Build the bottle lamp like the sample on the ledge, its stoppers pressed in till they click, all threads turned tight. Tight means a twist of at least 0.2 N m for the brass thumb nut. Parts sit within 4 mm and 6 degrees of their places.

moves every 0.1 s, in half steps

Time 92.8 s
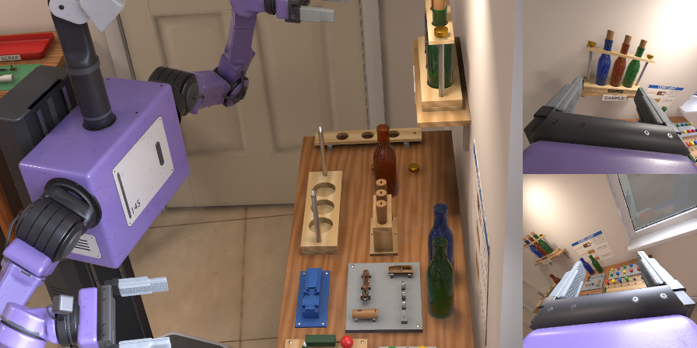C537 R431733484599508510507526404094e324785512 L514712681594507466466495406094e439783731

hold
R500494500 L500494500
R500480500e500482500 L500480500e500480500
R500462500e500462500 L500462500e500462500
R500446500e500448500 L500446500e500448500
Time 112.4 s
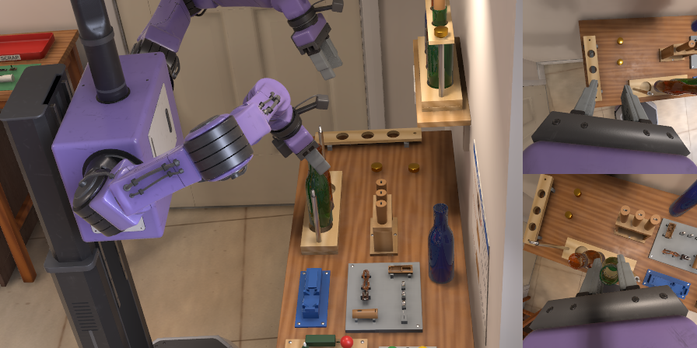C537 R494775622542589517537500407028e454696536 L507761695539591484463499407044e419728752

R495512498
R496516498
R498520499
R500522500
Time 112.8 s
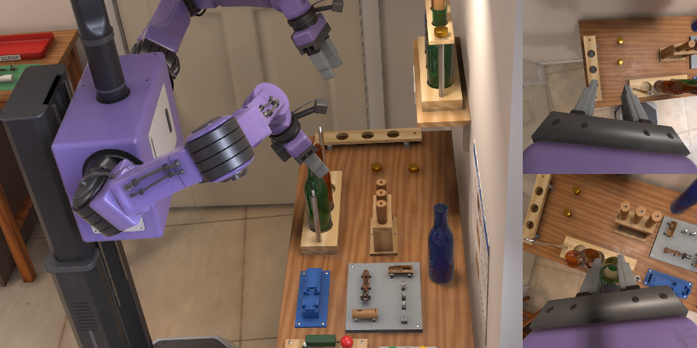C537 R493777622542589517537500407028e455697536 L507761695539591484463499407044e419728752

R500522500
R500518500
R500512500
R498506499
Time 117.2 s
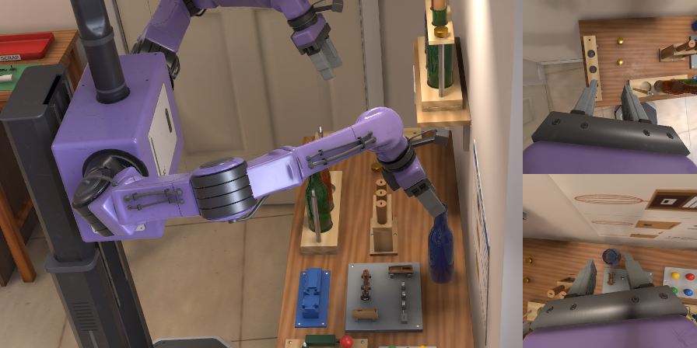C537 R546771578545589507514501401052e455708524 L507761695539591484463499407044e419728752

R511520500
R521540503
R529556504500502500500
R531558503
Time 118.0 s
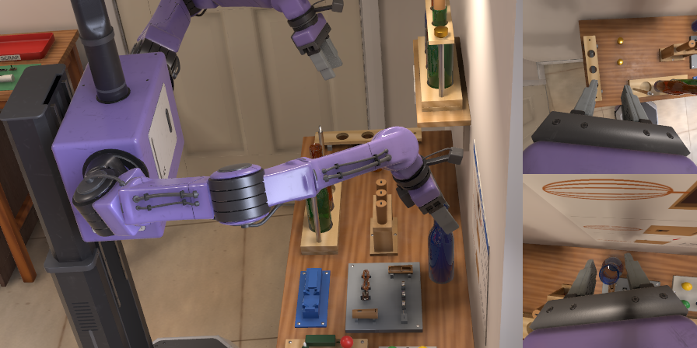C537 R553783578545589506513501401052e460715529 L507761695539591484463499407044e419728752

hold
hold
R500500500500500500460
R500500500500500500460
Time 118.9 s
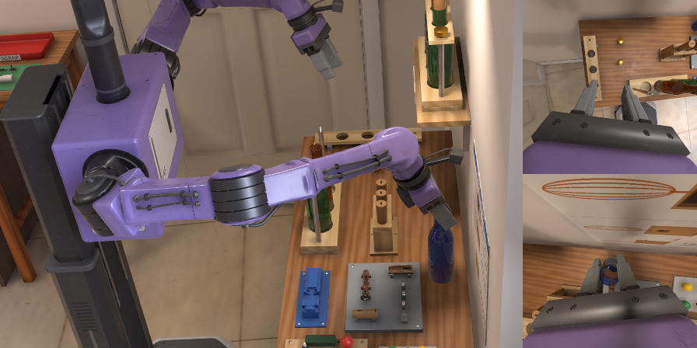C537 R553782579545589506513500401028e460715529 L507761695539591484463499407044e419728752

R500450500
R500438500
R498446499
R500462500
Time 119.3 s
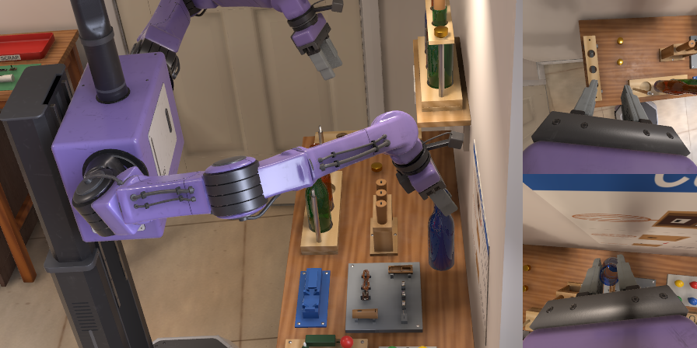C537 R553773579545589506513500401028e459711529 L507761695539591484463499407044e419728752

hold
R500492500
hold
hold
hold
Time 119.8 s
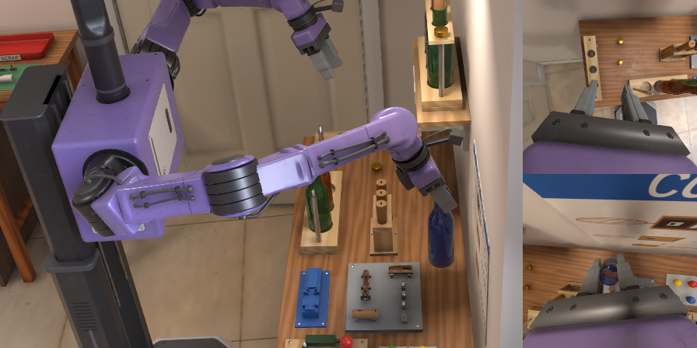C537 R553772579546589506513500401028e459711529 L507761695539591484463499407044e419728752

R498488504500498500500
R496476509
R488450521500494500500
R479428537498492499500
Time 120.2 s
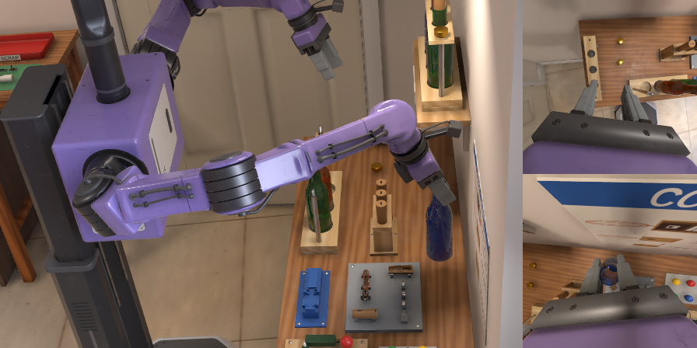C537 R552767581545589507515500401028e458709530 L507761695539591484463499407044e419728752

R468410556498490499500
R461408572500490500500
R452420588500488500500
R446436601500488500500
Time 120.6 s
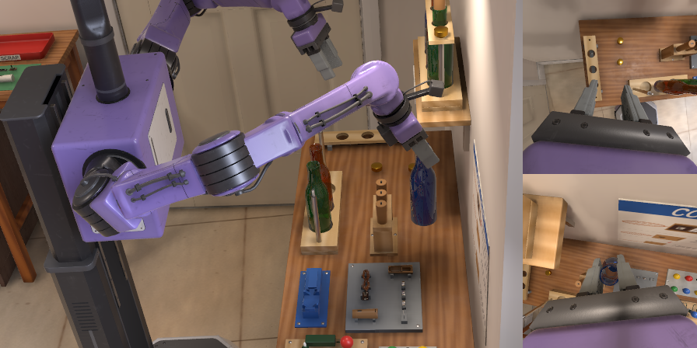C537 R545752593545589510521500402028e457702533 L507761695539591484463499407044e419728752

R441458607500488500500
R436472614500486500500
R434486617500486500500
R435492620500486500500
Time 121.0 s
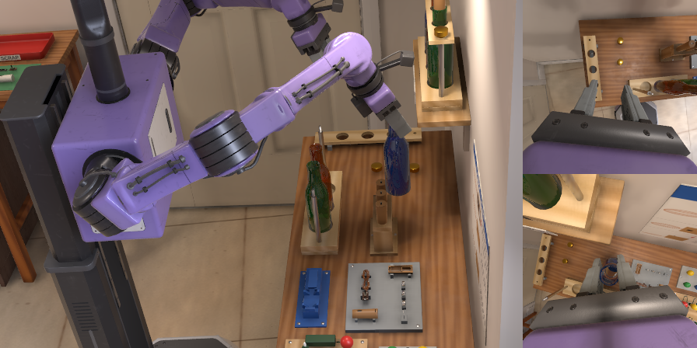C537 R535748613544589513529500404028e456697540 L507761695539591484463499407044e419728752

R437498621500488500500
R437502621502488501500
R435510620502488501500e503490567
R435518616500488500500
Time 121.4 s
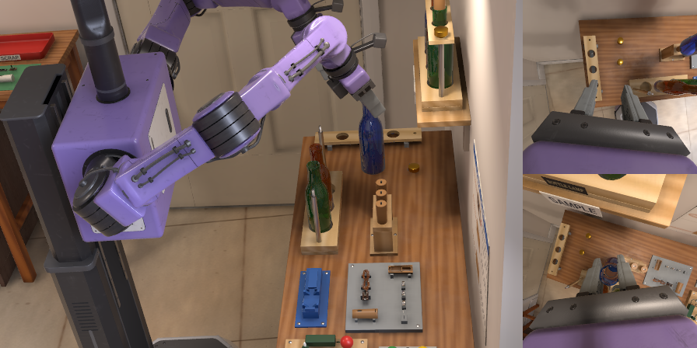C537 R524749634543589516536500407028e457695551 L507761695539591484463500407044e419728752

R429534604500488500500
R424548591500488500500
R418566575500486500500
R417578559500486500500
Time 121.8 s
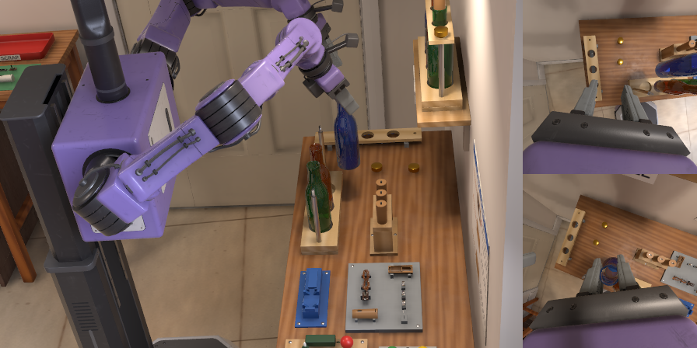C537 R511758650542589519542499409028e458695561 L507761695539591484463499407044e419728752

R420584541500488500500
R426584528502490501500
R444572517502492501500
R463556510
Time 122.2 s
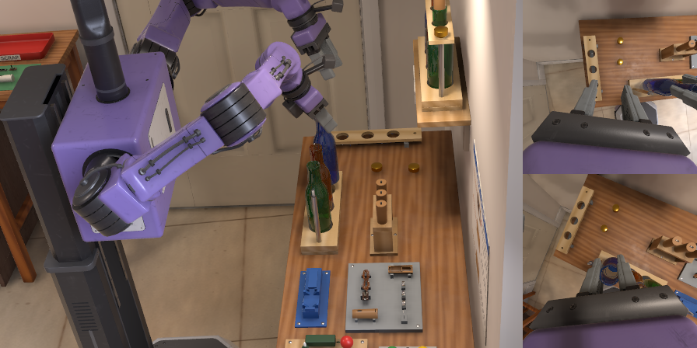C537 R499772655541588522548500412028e459699564 L507761695539591484463499407044e419728752

R483532503
R493516501
hold
hold
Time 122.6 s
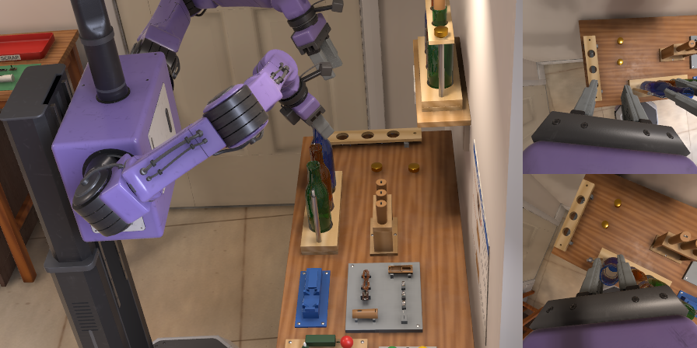C537 R498775655541589522548500412028e460700564 L507761695539591484463499407044e419728752

hold
R495500496
R494502495
R494506495
R495510498
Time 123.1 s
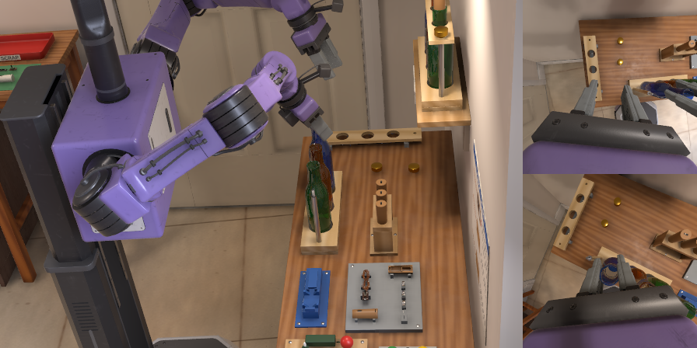C537 R497776654541589523548500412028e460700564 L507761695539591484463499407044e419728752

R498516499
R500520500
R500520500
R500520500
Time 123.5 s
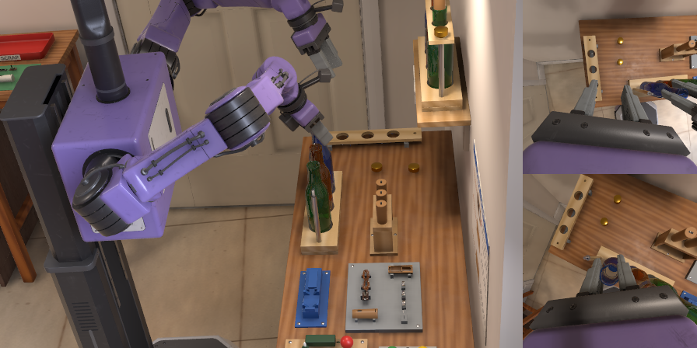C537 R497779655541589522548500412028e461701564 L507761695539591484463499407044e419728752

R498516499
R498512499
hold
hold
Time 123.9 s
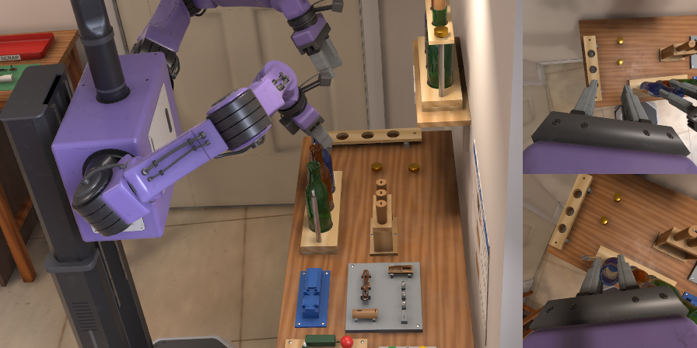C537 R497781654541589522548500412028e461702565 L507761695539591484463499407044e419728752

R500504500500500500516
hold
hold
hold
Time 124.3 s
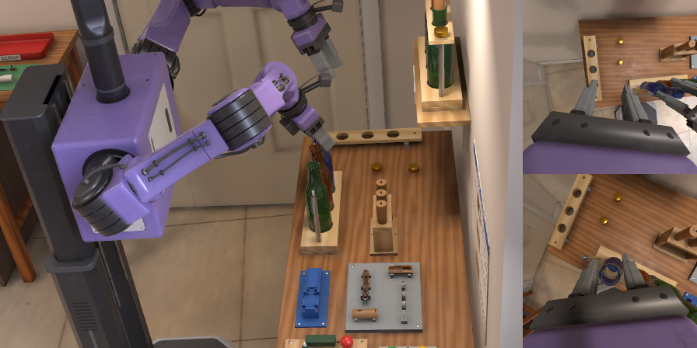C537 R497782655541589522548500412044e461702565 L507761695539591484463499407044e419728752

R498498499 L500500500500500500526
R498490499 L502508501500498500500
R497480497 L506522505500496500500
R495458496 L513552510500492500500
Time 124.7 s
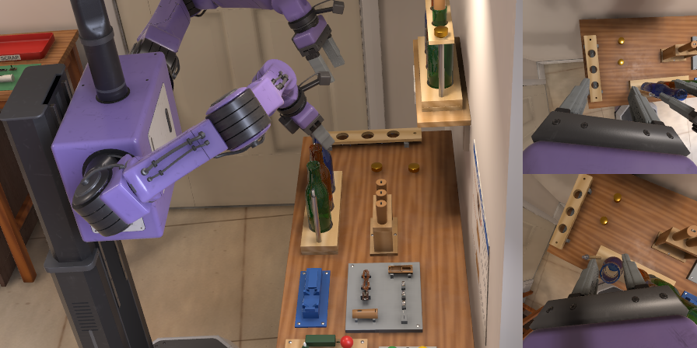C537 R496779654541589522548500412044e461702564 L507763695539591485464499407070e419728752

R493438492 L520578518500486500500
R489424484 L527604523500482500500
R487422470500502500500 L532618527502480501500
R490438443499506502500e475458447 L533624528502478501500e522504495
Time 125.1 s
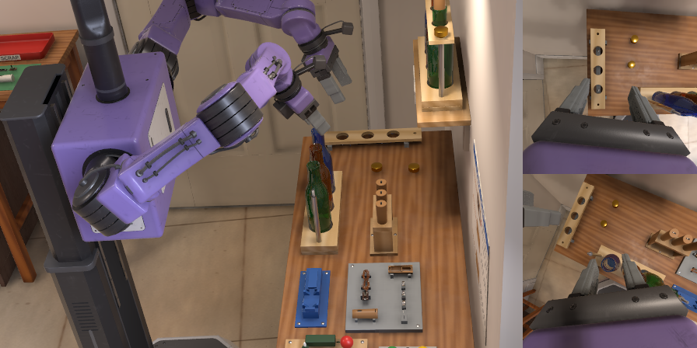C537 R494767651541588522548500412044e458696560 L512781699540591489474500403070e420730752

R492456415499510502500 L534624526500478500500e533500491
R496476391498516504500 L533620524500480500500
R496488378499518502500 L530610520500482500500
R497494369499518502500 L526588516500486500500
